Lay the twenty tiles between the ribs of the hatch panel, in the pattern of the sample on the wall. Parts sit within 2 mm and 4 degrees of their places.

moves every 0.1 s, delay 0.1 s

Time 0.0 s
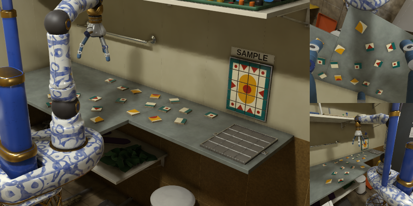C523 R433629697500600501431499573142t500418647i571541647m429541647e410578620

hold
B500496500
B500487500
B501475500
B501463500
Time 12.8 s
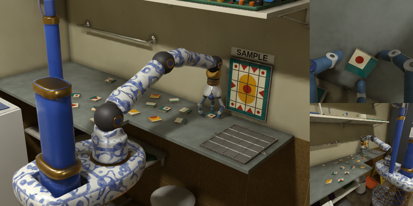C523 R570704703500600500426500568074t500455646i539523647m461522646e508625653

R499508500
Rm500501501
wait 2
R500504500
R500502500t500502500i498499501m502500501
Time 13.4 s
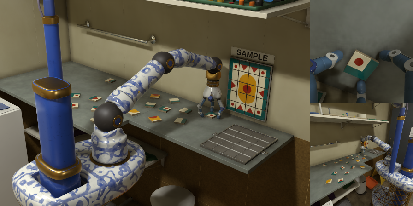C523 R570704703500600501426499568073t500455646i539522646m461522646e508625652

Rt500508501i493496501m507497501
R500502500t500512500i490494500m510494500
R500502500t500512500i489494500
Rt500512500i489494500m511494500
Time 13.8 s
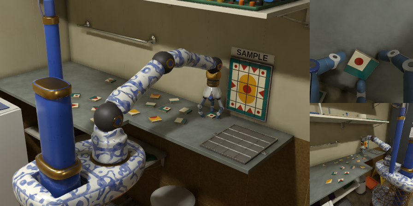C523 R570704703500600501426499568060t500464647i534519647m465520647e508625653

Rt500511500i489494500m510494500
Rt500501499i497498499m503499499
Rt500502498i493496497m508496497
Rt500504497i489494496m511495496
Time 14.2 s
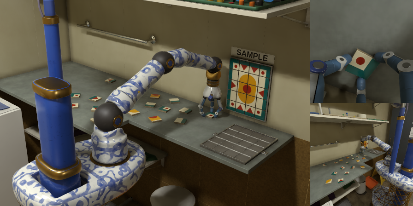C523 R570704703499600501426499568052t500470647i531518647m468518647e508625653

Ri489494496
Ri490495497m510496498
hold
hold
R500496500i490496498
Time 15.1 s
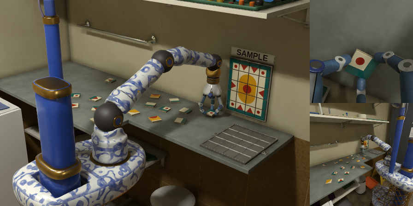C523 R570699702500600500430500571050t500471646i530517647m469517646e507622652

R504483483500517500500
R505489477500522500500
R506495473500527500500
R507499471499529500500t500504499i489497497m511497497e495489494
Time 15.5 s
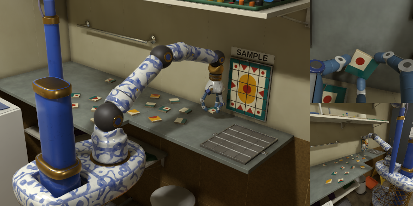C523 R572694693500600500454500589050t500471646i530517646m469517646e506616648

R506499472499528500500e496491495
R505499476500524500500e497492495
R504499480500519500500
R503500487500513500500i488497497
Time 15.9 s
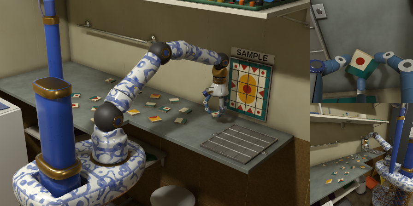C523 R574694683500600500488500599050t500471646i530517646m469517646e504612646

R502500491499509500500
hold
Rt500503499
hold
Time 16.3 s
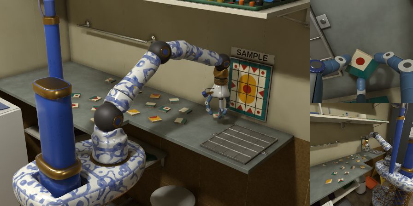C523 R575694680500600500496500600050t500471646i530517647m469517646e504612645

hold
B500497500
Rm511498497 B499489500
B497478500
B496466500
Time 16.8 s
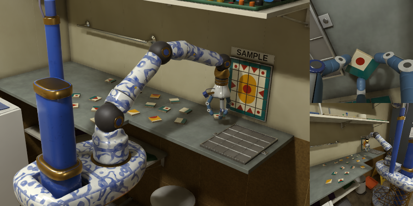C523 R577694677500600499496501600050t500471646i530517647m469518646e507612642

Rm512497497 B495457500
B495451501
Ri489497497 B494448501
B494448500
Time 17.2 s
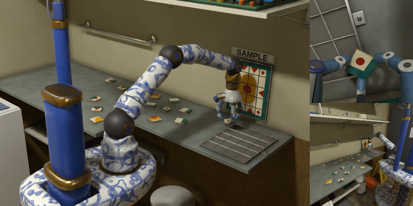C523 R589694662500600500496500600050t500471646i530517647m469518646e519612626

B495451500
B496457500
B496465500
Rt500502499 B497477500
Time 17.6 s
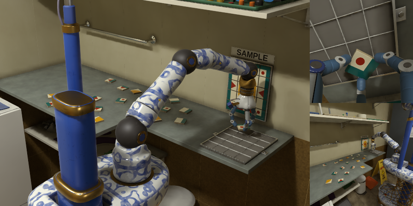C523 R600694647500600500496500600050t500471646i530517646m469518646e530612612

Ri488497497m512498497 B499489500
hold
hold
R500499499i489497497m511498497
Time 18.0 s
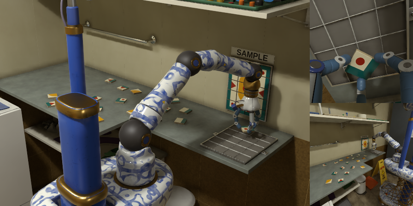C523 R602694645500600500496500600051t500471646i530517647m469518646e531612609

hold
hold
Rt500502500m512498497
hold
hold
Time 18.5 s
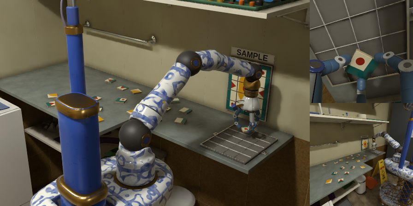C523 R602694645500600500496500600051t500470646i530517646m469518646e531612609

R503500499500503499500i488498497
R507500498500507498500
R512499497501512497500
R517499495501517496500m511498497
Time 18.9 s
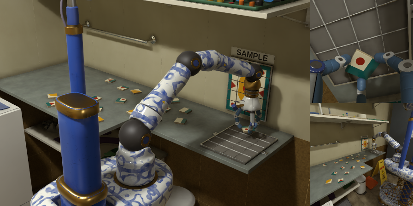C523 R604694644502600500502500600051t500470646i530518647m469518646e532613610

R522500494502522495500
R526500493502526493500
R527500492503528493500
R527500492503528493500
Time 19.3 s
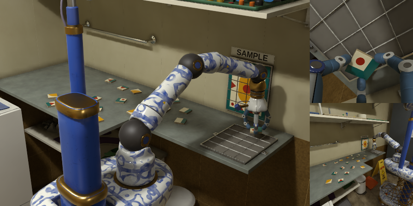C523 R613694642509600500535497594051t500471646i530518647m469518646e535616610

R524501493503524494500
R519500495503519495500
R513500496503513496500
R508500497502508497500m512498497
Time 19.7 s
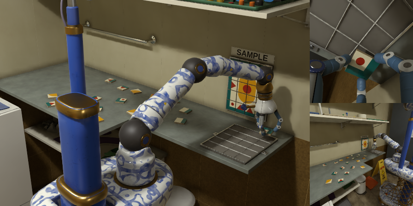C523 R623694639516599500562489578051t500471646i530518647m469518646e537620610

R504500499
R501500500500501499500
hold
hold
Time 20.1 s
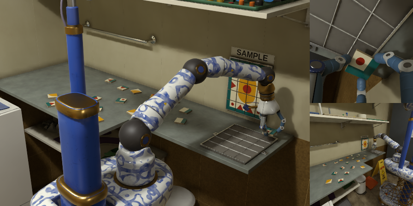C523 R624695639519598501566487574051t500471646i530518647m469518646e537620610

R498505500501501500500
R497512501503501500500
R498514501
R499512500
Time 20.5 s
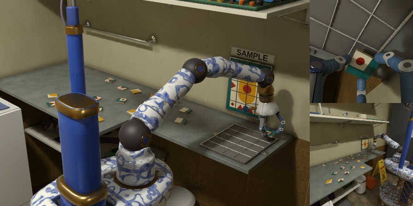C523 R624698639519598503567485573051t500471646i530518647m469518646e537620611

R500509500
R499507500
R498503500
R496501500
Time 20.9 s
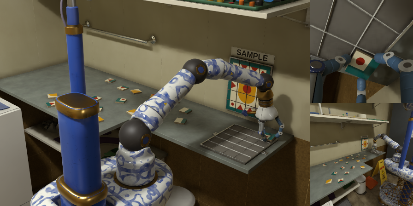C523 R623701639519598503566485573051t500471646i530518647m469518646e537620611

R498500500500500503500
R500501500501500506500
R502502500502500508500i487496496
R502502499502500507500t500501499i491497497m509498498
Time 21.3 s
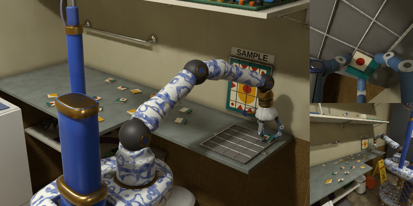C523 R623702639513599504567488573051t500471646i529518646m468519646e541623610

R501502499501500505500t500501500i497499500m503499500
Rt500499500i501501500m500501500
Rt500498500i501501500m499501500
Ri502501500m499501500
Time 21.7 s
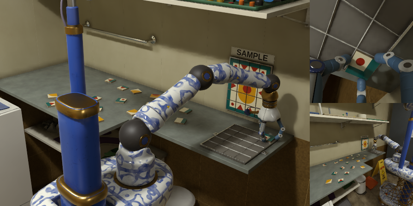C523 R623702639508600505568491573053t500470646i531518647m467519646e543625608

Rt500497500i502501500m498501500
Rt500493500i505503500m495503500
Rt500492500i504502500m494503500
R500500500t500491501i502501500
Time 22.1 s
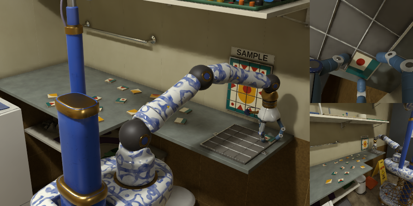C523 R623702639508600505568491573063t500464646i534521647m463522646e543626608

Rt500493501m499500500
Rt500494501m502499500
Rm504498500
Rt500496501
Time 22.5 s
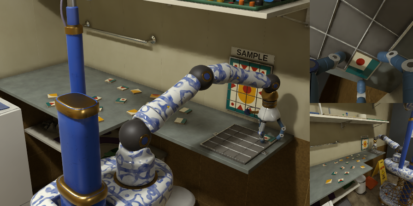C523 R623702639508600505568491573067t500459646i535521647m463521646e543626608

hold
hold
R500497500t500496500i501500500m499500500
R499492500
R493487502500501500500t500499500
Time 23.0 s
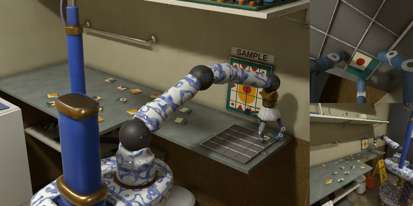C523 R623701639507600505568491573068t500456647i535521647m464520646e543625608

R485485505500502500500t500502500i501500500
R474484510500504500500t500503500
R462486515500506501500e468474512
R449491519500507501500
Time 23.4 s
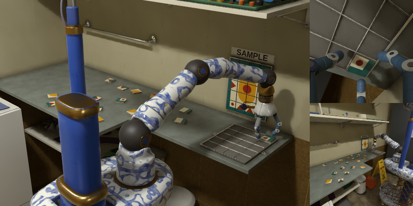C523 R615696642508600505571491570068t500457647i536521647m464520646e534616611

R441496522500508501500
R437498523500509501500
R435499524499509502500
R435500524499509502500
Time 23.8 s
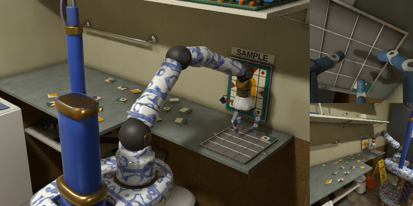C523 R591694651507600505579491561068t500458647i536521647m464520646e515604614

R436500523499509502500
R436499523500509502500e459488503
R436499524500509502500
R436499524500509501500
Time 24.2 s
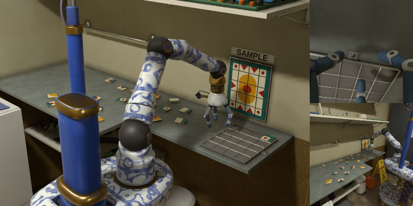C523 R564694661506600504586493550068t500458647i536521647m464520646e498598615

R437500524499509501500
R436500524499509502500
R436500524500509502500
R436499523500509501500
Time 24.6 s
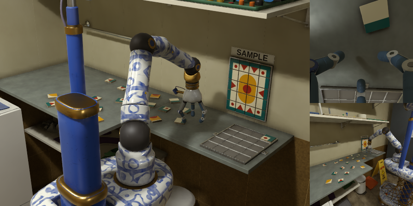C523 R537694671504600502592495538068t500458647i536521647m464520646e484596614

R436500523500509501500
R436500524500509501500
R437500524500509502500e469507503
R437500524500509502500
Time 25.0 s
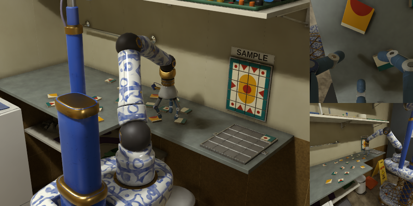C523 R510694680504600502596496526068t500458647i536521647m464520646e471598614

R436501524500508501500
R437500523500508501500
R436500523501509501500
R436500524500509501500
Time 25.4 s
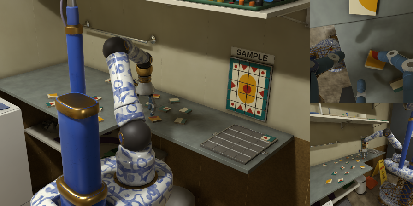C523 R484694690502600501599498514068t500458647i536521647m464520646e459603617

R436500524500509501500
R437501524500509502500
R438501523501509502500
R446501520501508501500e481528512
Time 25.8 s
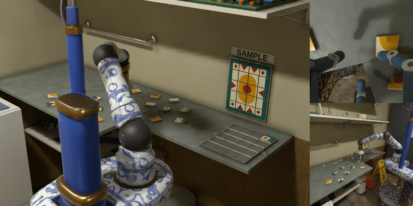C523 R457694700501600500600499500068t500458647i536521647m464520646e450613622

R457501516501506501500
R470501511500504501500
R482500508
R492500504501501501500
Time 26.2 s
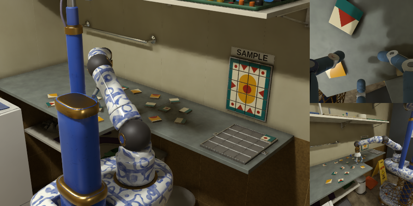C523 R440694705501600500600499492068t500458647i536521647m464520646e446622625

hold
hold
hold
hold
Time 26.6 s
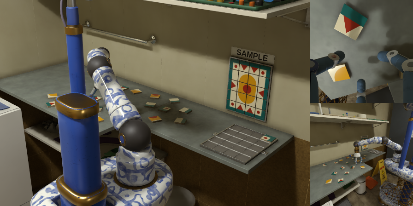C523 R439694706500600500600500492068t500458647i536521647m464520646e446622625

B500506500
B500515500
B500525500
B500532500
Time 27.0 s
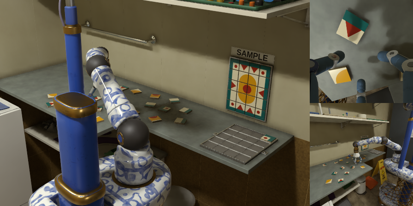C523 R435694710500600501600500492068t500458647i536521647m464520646e442622629

B500533500
B500530500
B500522500
B500512500
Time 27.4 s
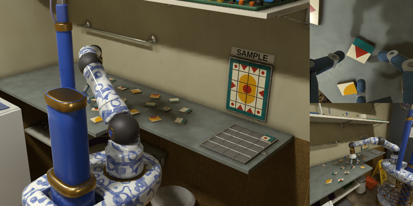C523 R427694719500600500600500492068t500458647i536521647m464520646e434622638

hold
hold
hold
hold
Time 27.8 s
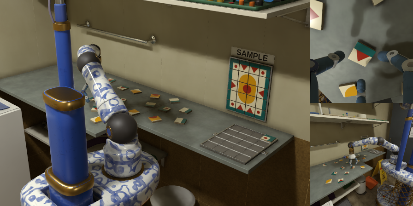C523 R426694720500600500600500492068t500458647i536521647m464520646e433622639

hold
R500511500
R500521501
R500524502
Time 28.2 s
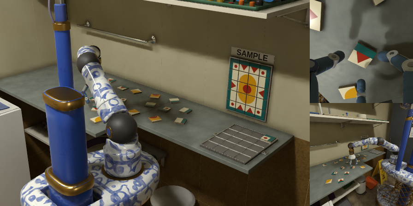C523 R426699720500600500600500492068t500458647i536521647m464520646e433623639

R501518501500501500500
R501513500
R500508499500500500500
hold
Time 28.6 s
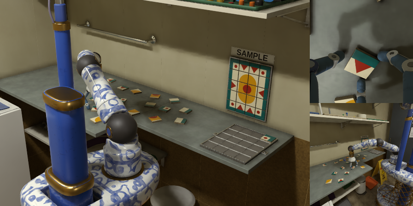C523 R426704720500600500600500491067t500458647i536521646m464520646e432626640

R500503500
hold
Rt500503500i498499500m502499500
Rt500508500i493496500m507496500
Rt500512500i490494500m510495500
Rt500512500i490494500m510495500
